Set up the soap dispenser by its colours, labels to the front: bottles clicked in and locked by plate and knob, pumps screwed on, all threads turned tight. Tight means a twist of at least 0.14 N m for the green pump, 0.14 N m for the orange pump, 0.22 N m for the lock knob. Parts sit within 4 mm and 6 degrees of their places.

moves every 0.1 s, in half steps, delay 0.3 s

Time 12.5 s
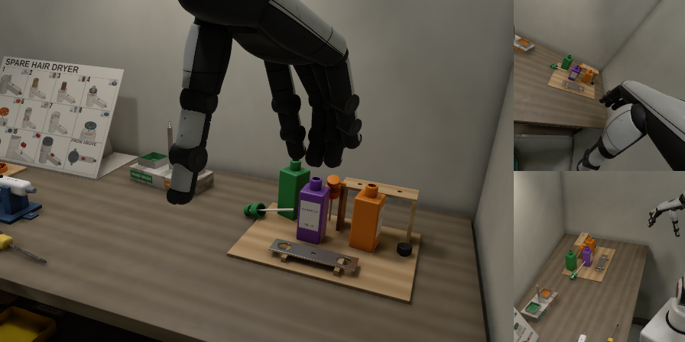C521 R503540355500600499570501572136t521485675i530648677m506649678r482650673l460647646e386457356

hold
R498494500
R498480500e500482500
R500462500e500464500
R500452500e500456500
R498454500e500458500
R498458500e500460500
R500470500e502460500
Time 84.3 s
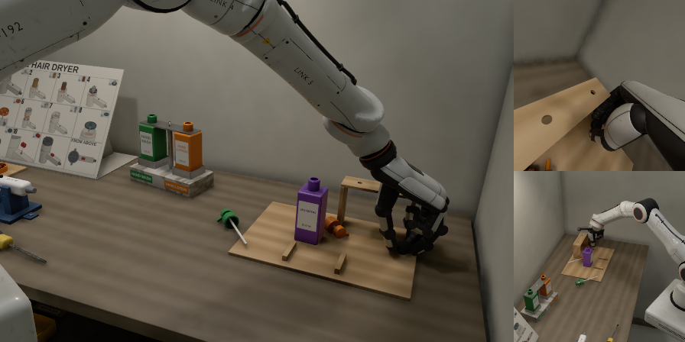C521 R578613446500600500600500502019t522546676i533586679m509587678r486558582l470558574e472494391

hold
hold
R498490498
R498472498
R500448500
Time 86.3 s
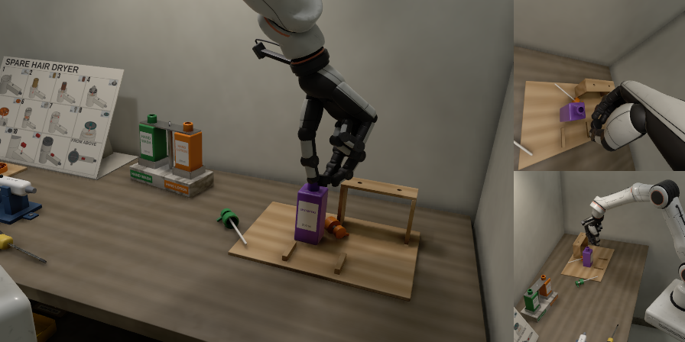C521 R533577445489596474586522546019t522546676i533586679m509587678r485560580l469560572e446461381

R393494540492448521500
R396494546494444521500
R398494551498442520500
R403492555500442520500
R405492563504440522500
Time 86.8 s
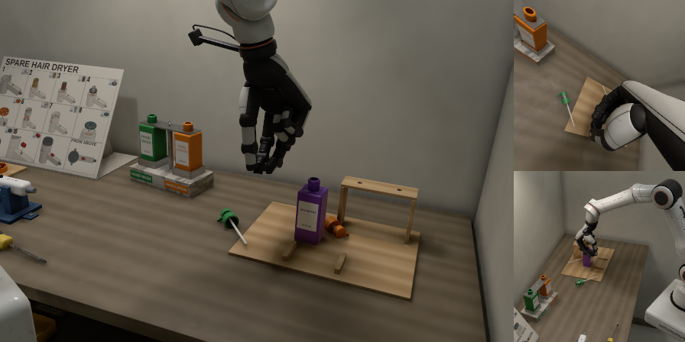C521 R504576453491591459551539576019t522546676i533586679m509587678r485560580l469560572e437457381

R410492567506440522500
R416492572508438519500
R421492576512438519500
R427492581516438519500
R435492584518440518500
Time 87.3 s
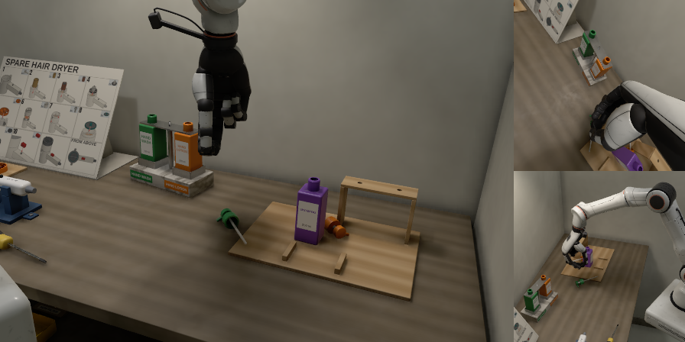C521 R479573470501590457495543590019t522546676i533586679m509587678r485560580l469560572e433459387

R442492590520440518500
R452492591522442516500
R460492592524446516500
R468494589524450516500
R475496581521456514500
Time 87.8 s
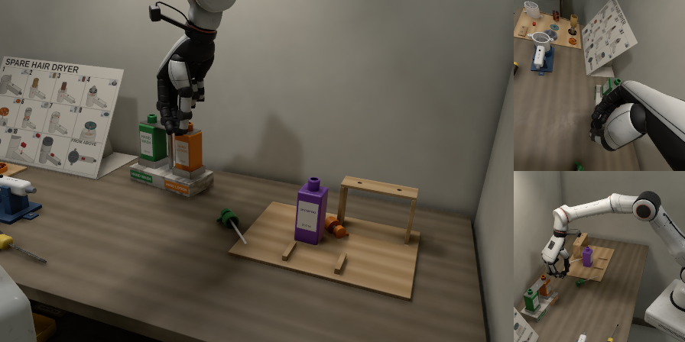C521 R461571494508596473439526575019t522546676i533586679m509587678r485560580l469560572e434468401

R480496568517464512500
R483498556515470509500
R486500545515476507500
R489506531511482505500
R493508517506490503500
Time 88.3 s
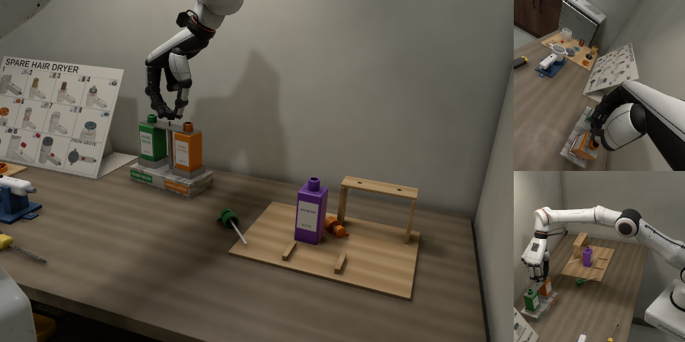C521 R453570518504600493411506545019t522546676i533586679m509587678r485560580l469560572e439490417

R499506506502496502500
hold
hold
hold
hold
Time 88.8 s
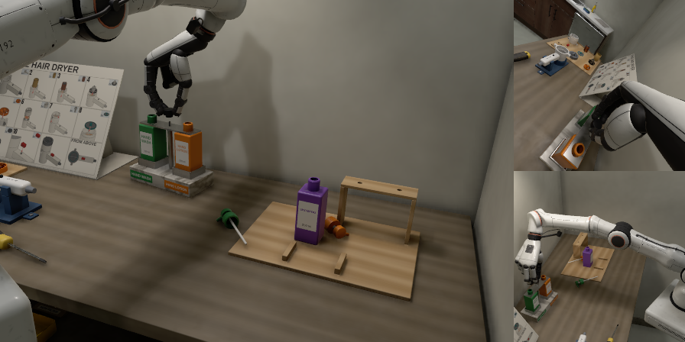C521 R451571525501600500406501534019t522546676i533586679m509587678r485560580l469560572e441506424

hold
R499498494
hold
Rt502509498i499493497r500501499
hold
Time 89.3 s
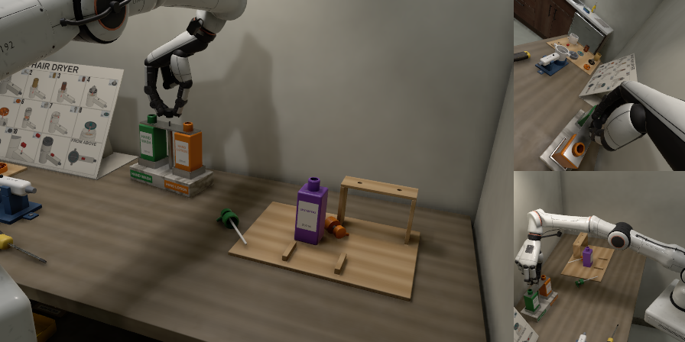C521 R451571525501600500406501535019t522546676i533586679m509587678r485560580l469560572e441507424

hold
R500504498498500502500
R500510500
R500514500498500500500
R498512498
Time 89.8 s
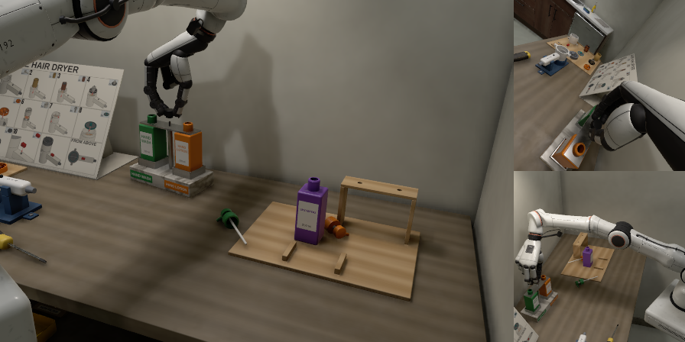C521 R451571525501600500406501535019t523545677i534585677m509586678r486561579l469560572e441506424

R498512496
R500510496t500510498i499495499m500497499
R500514496
R500516496500502500500
R502514496500512500500
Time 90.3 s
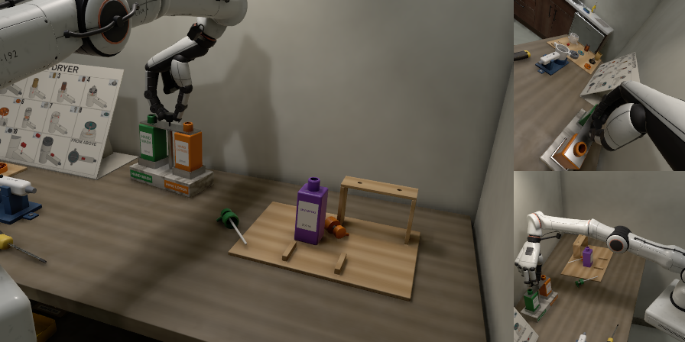C521 R451574525500600499406501535019t523545677i534585677m509586677r486561579l469560572e441512425

R502510496500524500500
R502508496500530500500
R501508494500536500500
R501508494500546500500
R501508494502554500500
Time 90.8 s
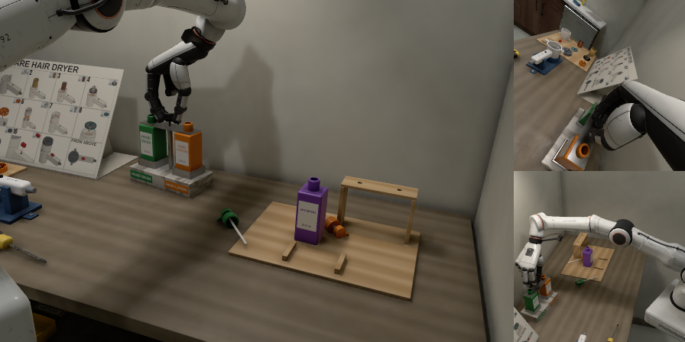C521 R451576525500600498411501546019t522546677i534585678m509586677r486561579l469560572e441503423

R499510494502560500500
R499510494502570498500
R499510494500576498500
R500504496502570498500
R500498496502560498500
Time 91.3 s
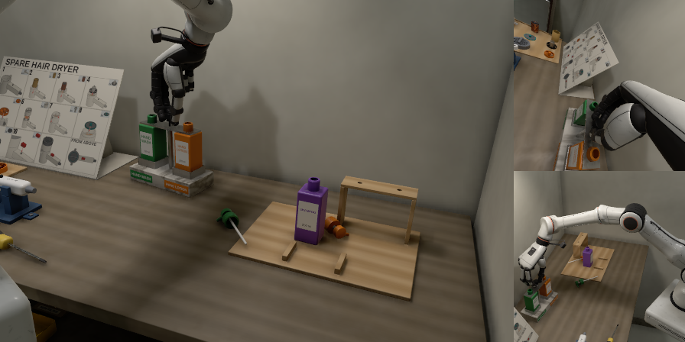C521 R451576525499600498443501582019t521545677i534585678m509587678r486561579l469560572e436482413

R500498496502552498500
R500500496502546498500
R500500496500542496500
R500498498500540496500
R500498498500536498500
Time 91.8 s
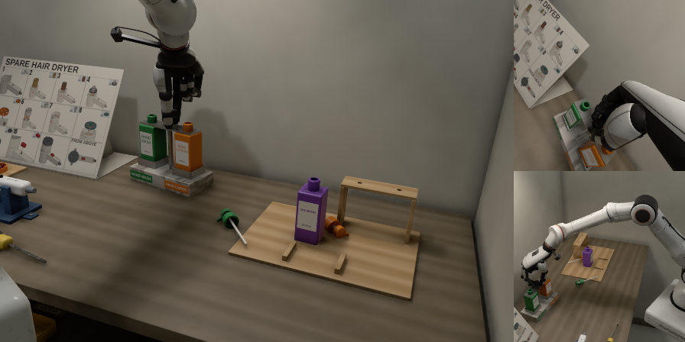C521 R451577525498600499499501600019t522545677i534585678m509586677r486561579l469560572e427469404

R500500496500534498500
R500500496500534498500
R500500496500536498500t501511497
R500500496500538498500
R500500496500544498500
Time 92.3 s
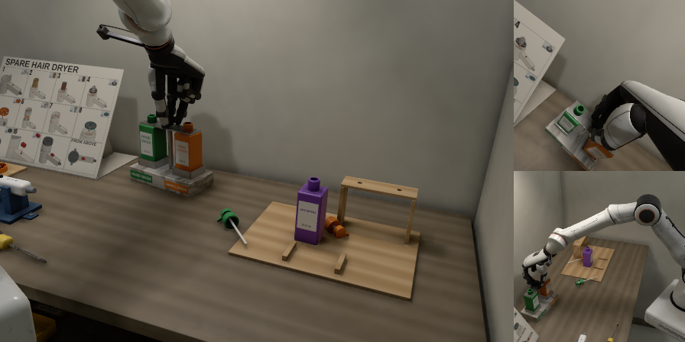C521 R451577525498600500534501594019t522545677i534585678m509586677r486561579l469560572e422466403

R500500498500550498500
R500500498498560498500
R500500496498576498500
R500500498498584498500
R500500498498582498500
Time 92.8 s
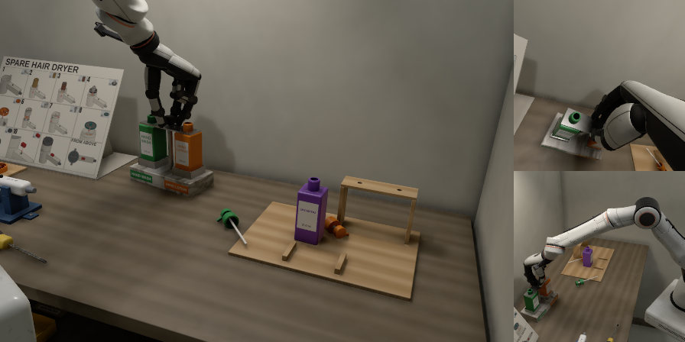C521 R451577525498600501570501572019t522545677i534585678m509586677r486561579l469560572e417466405

R500500496498578498500
R500500496498570498500
R498500498498560498500
R498500496498534498500
R499502494498512500500
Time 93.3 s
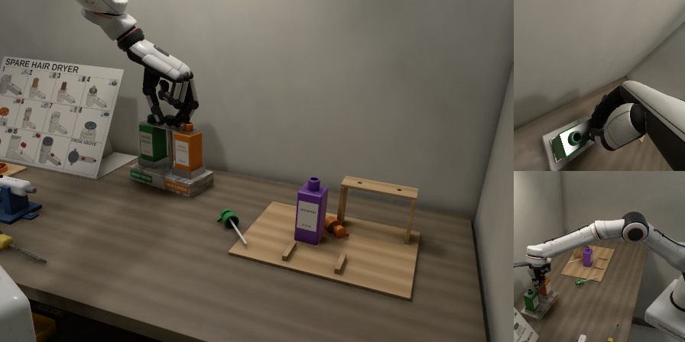C521 R451577525499600502600501504019t522545677i534585678m509586678r486561579l469560572e412479417

R499502494
hold
Rt502508498i499496499m500498500
R500496496498504502500t501503500i500499500m500499500
R498490496t500499500i500501500m500501500
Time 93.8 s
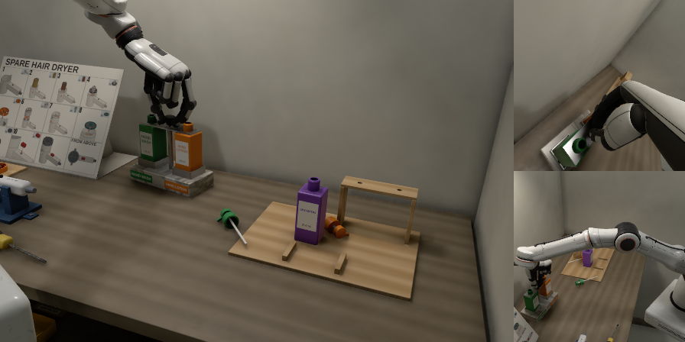C521 R451577525501600501599500483019t521545677i534585678m509586678r486561579l469560572e411489424

R498486498498480500500t499499500
R500486498500450500500t499498499i500502499m500502499
R499488494502430500500t500498500i500502500m500502500
R499490494502422500500t500495500i500506500m500506500r500499502l500499502
R499490494502422502500i500506500l500500504
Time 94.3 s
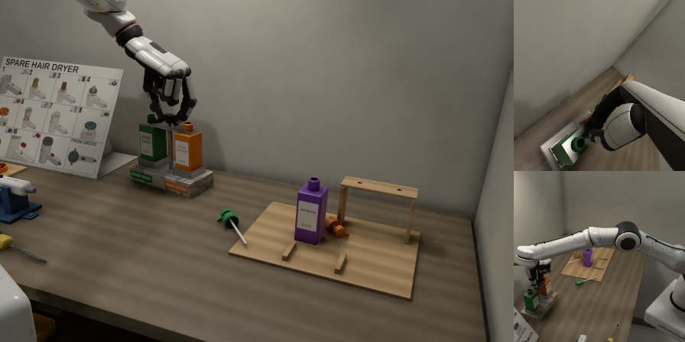C521 R451575525500600499600499493022t521544677i534587678m509588678r486561579l469560572e411488423

R502492496502422502500r500497508l500499505
R502494496502420502500r500498506l501497508
R502496496502430502500
R502496496504444502500r500500503l501499503
R502496496504450502500r500500503l501500502
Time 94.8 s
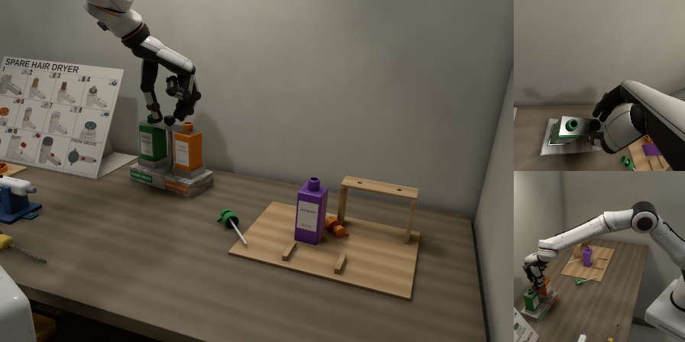C521 R450574525500600498578501562034t521539677i534593678m509594678r486558585l468558577e414469408

R502496496502456502500r500500503l501500502
R502496498502462502500r500500503
R502496498502464502500r500500503l501499502
R502496496502464502500
R504498496502464502500r500499502
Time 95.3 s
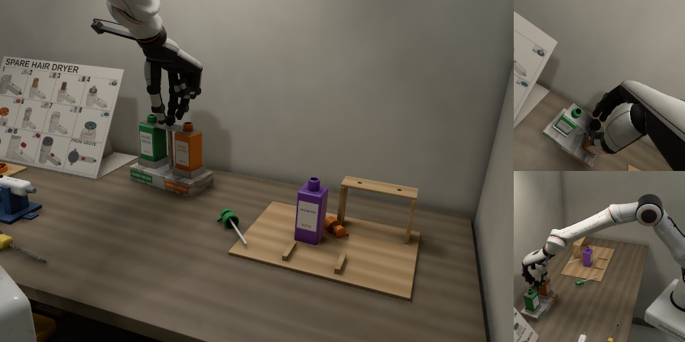C521 R450574525501600498538501592034t521538677i534594678m509594678r486558591l470556583e419465402

R502498498502462502500
R502498498502460502500
R502496498502456502500
R502498498500452502500
R502496498500446502500
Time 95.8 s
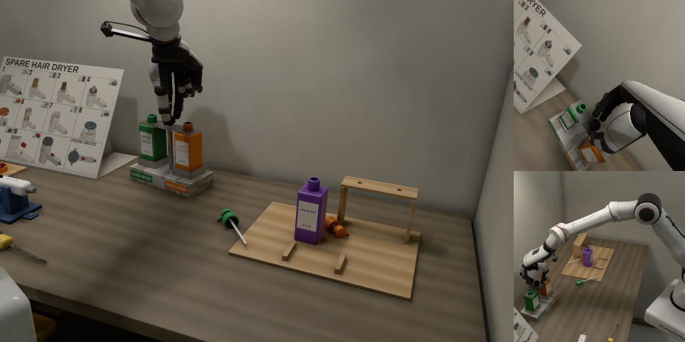C521 R451574525501600499504501600034t521538677i534594678m509594678r486557594l470555585e424466402

R502498498500438502500
R502498498500432504500
R502502498500430504500
R502504498500430502500
R502504496500436502500
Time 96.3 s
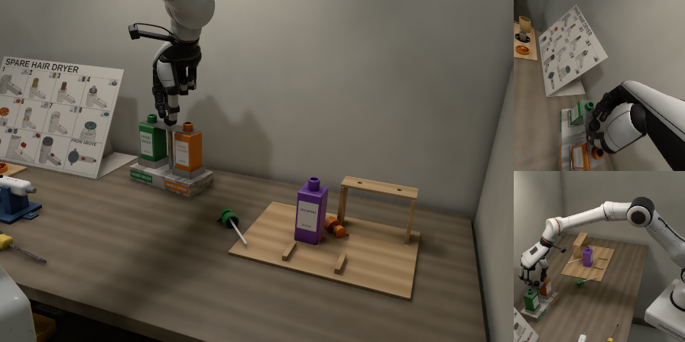C521 R451574525502600499454501589034t521538677i534594678m509594678r486557594l470555585e431473407

R500504496498448502500
R500504498498456502500
R500504496498466502500
hold
hold
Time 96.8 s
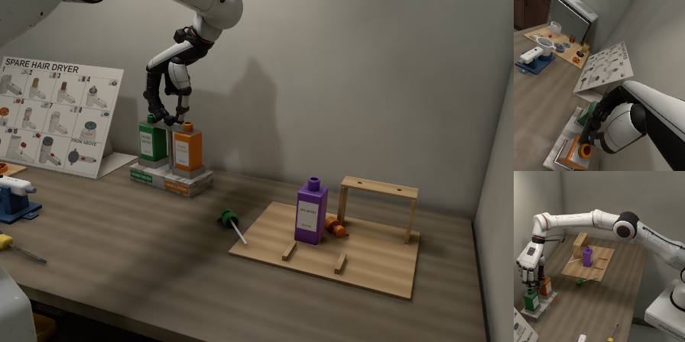C521 R451575525501600500413501548034t521538677i534594678m509594678r486557594l470555585e439493419

hold
R500498496500500500500
hold
hold
Rt500507499i500496500m500495500
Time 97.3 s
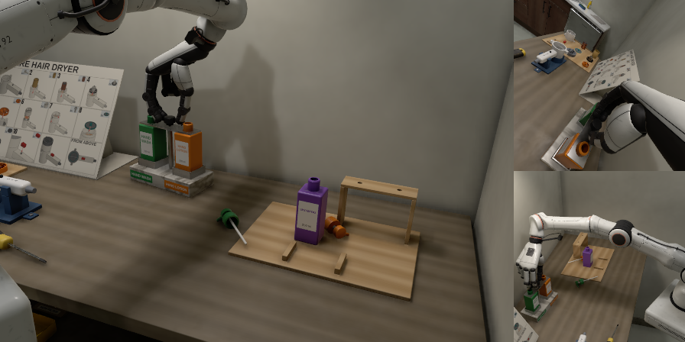C521 R451576525500600500408500539034t521538677i534594678m509594678r486557594l470555585e441504423

R500498498500502500500
Rt500506500i500496500m500495500
R500496496500502500500t500503500i500496500m500495500
Rt500498500i500496500m500495500
R500498496500502500500i500495500m499500500
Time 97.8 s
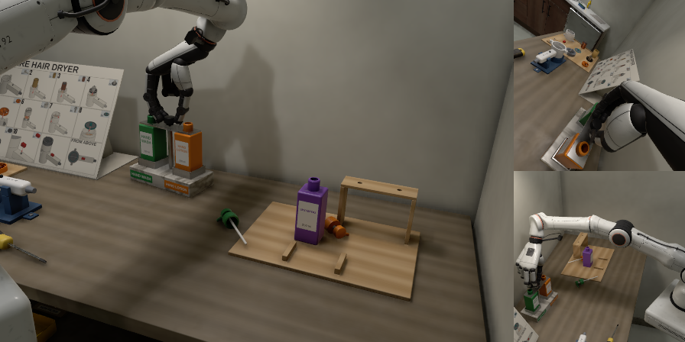C521 R451576525500600500408500539024t521544676i534590678m509589678r486557594l470555585e441504423

Rt501504499i499500500m499499499r500500499l500500499
R500498496502506500500t501509498i499499499m500498498r500501497l500501497
R500498496502522500500m500497499r500500496l501500496
R500496496500538500500t500505499i500498499r500500496l501501496
R500496496500548500500t501506499i500497499r500500496l501501496
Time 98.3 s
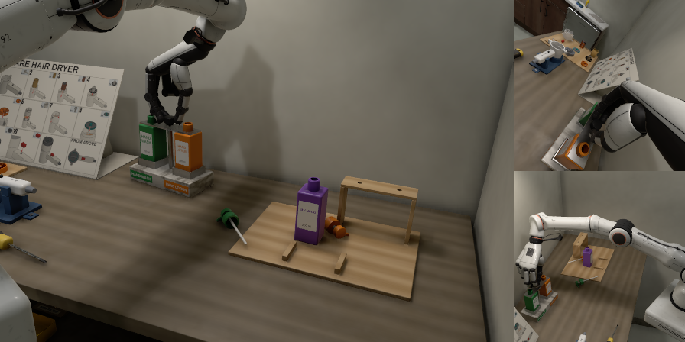C521 R451576525500600499409500541021t521544676i534587678m509587678r486557593l470555584e441503423

R500496498502558500500t501507499m500496499r500500496l501501496
R500496496502568500500t502508498i499496499r500501496l501501497
R498496496502572498500t502509498m500496498r500501496l500501497
R498496496502570498500r500501496l500501497
R498496498502566498500r499501496l500501497
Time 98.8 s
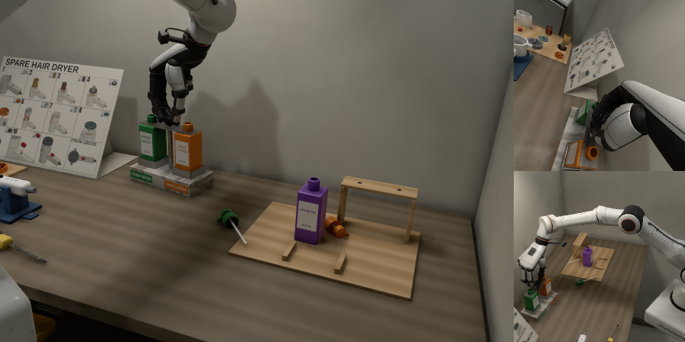C521 R451576525500600499434501575020t521546676i534587678m509586678r486557586l470557578e437485415

R498496498502558498500l500501497
R498496498502548498500
R498496498502542498500r500502499l500501499
R500496498500540498500
R498496498500538498500
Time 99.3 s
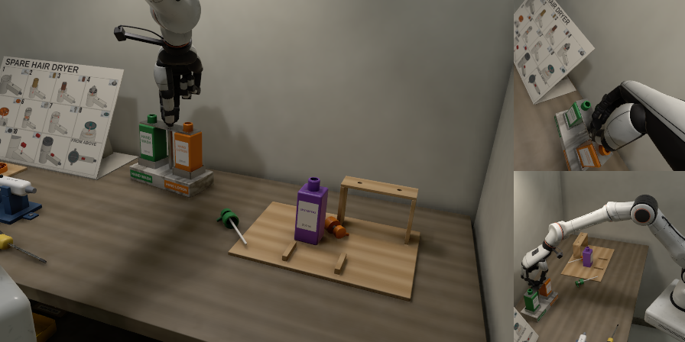C521 R451576524499600499490501599020t521546676i533587678m509586677r486558581l469559573e428469404

R498496498500536498500r499502499
R498496498500534498500
R500498498500536498500
R498496498500536498500
R498496498500538498500
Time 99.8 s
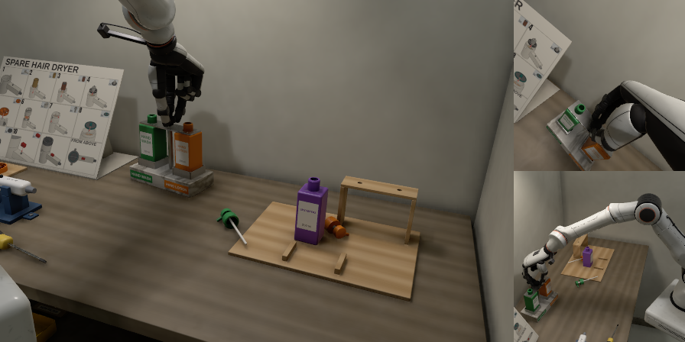C521 R451576524499600499526501597020t521546676i533587678m509586677r486561580l469559573e422465402

R498498498500544498500
R500498500500548498500
R500498500498562496500
R500498500498578496500
R498498500500584498500
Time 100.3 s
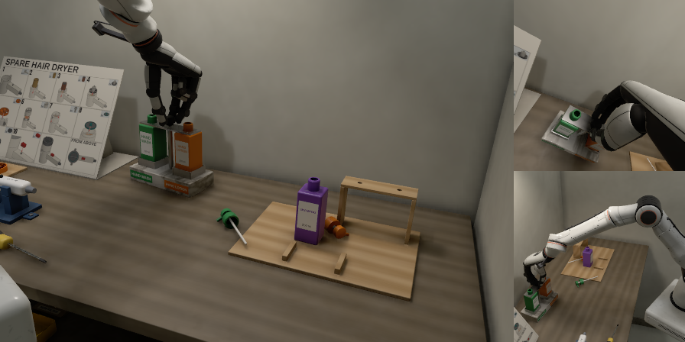C521 R451576524499600500560501580019t521546676i533587678m509587677r485561580l469559572e418465403

R500496500500584498500
R500498500498580498500
R500498500496574498500
R500498500496562498500
R500498498498536500500
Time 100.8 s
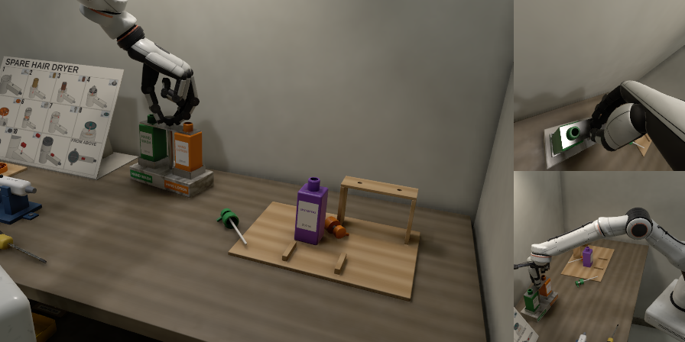C521 R451576525499600501598501519020t521546677i533587678m509586677r485561580l469559572e412475414

hold
hold
hold
hold
hold
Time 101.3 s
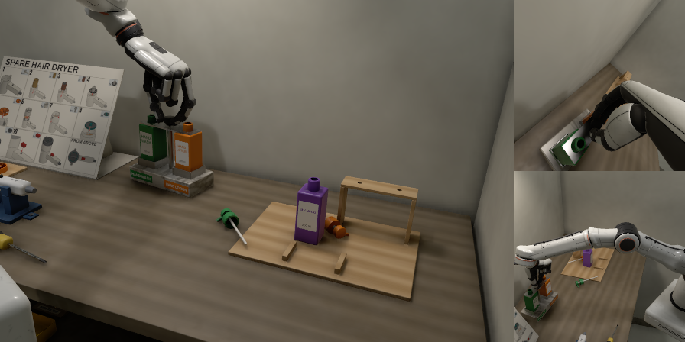C521 R451576525500600500598500482020t520546676i533587678m509587677r485561580l469559572e411490424

hold
R502496498
Rt503510497i500497499
hold
hold
